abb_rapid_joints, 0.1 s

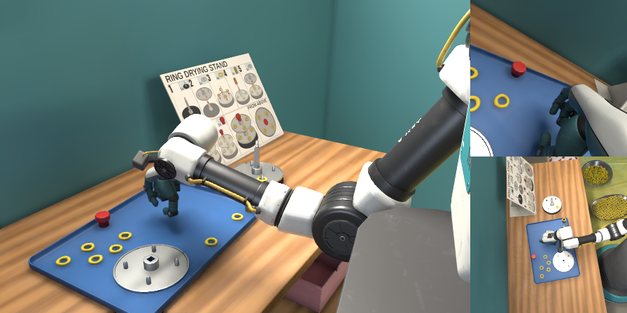R joints 27 3 81 -12 -72 28, 588 -282 37, 2 3 -100, 89 -46 0, 17, tips 17 24 106, 17 70 107, 6 43 74, -10 41 66, -21 39 60. Torso joints 356. Base. Camera 137 380 502, 36 -85 -39, -92 -39 0
MoveAbsJ [26.7,2.7,81.4,-12.2,-71.9,28.2], vmax, fine, tool0;
g_MoveTo 17.3;
Set_thumb [17.1,24.3,106.2];
Set_index [17.3,69.7,107.3];
Set_middle [6.3,43.4,73.9];
Set_ring [-9.9,40.5,65.7];
Set_little [-21.2,38.7,59.7];
Set_torso [355.6];
Set_base [0.0,0.0,0.0];

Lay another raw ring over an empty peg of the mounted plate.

MoveAbsJ [29.2,0.5,78.4,-9.4,-69.7,18.2], vmax, fine, tool0;
g_MoveTo 17.6;
Set_thumb [17.1,24.2,106.2];
Set_index [17.3,69.6,107.3];
Set_middle [6.4,43.4,73.7];
Set_ring [-10.0,40.4,65.2];
Set_little [-20.9,38.6,59.8];
Set_base [0.1,-0.1,0.0];
